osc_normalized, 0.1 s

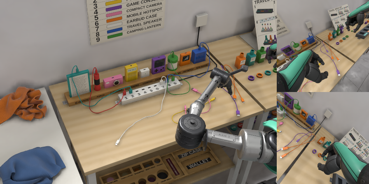R 561 -203 186, 0 0 -100, 100 0 0, 12, tips 15 28 124, 15 66 125, 6 43 74, -10 40 66, -21 39 60. L 501 83 170, -14 -39 -91, -94 33 0, 13, tips 15 -27 124, 15 -67 125, 6 -43 74, -10 -40 66, -22 -39 60. Base. Camera -503 993 1324, 67 -31 -67, -41 -91 1

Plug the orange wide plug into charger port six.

[-0.012, -0.011, 0.024, 0.057, 0.040, 0.058, 0.76, 0.000, 0.000, 0.000, 0.000, 0.000, 0.000, 0.000, 0.000, 0.000, 0.000, 0.000, 0.000, 0.000, 0.000, 0.000, 0.024, -0.028, -0.017, 0.030, 0.014, 0.092, 0.71, 0.000, 0.000, 0.000, 0.000, 0.000, 0.000, 0.000, 0.000, 0.000, 0.000, 0.000, 0.000, 0.000, 0.000, 0.000, 0.000, 0.000, 0.000]
